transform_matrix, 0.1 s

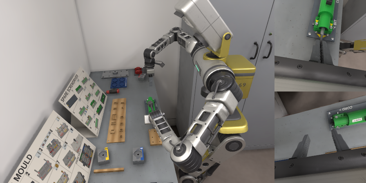R 352 -287 132, 0 0 -100, -9 100 0, 55. L 335 11 35, 6 -70 -71, -100 -9 0, 4. Base. Camera 332 850 758, 9 -85 -52, -100 -6 -7
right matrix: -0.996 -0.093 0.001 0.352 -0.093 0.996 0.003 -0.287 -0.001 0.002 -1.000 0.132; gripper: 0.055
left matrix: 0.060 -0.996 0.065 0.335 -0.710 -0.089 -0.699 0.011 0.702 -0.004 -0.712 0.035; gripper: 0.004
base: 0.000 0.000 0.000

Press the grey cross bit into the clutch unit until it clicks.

left matrix: 0.061 -0.996 0.065 0.335 -0.709 -0.089 -0.699 0.010 0.702 -0.004 -0.712 0.035; gripper: 0.000
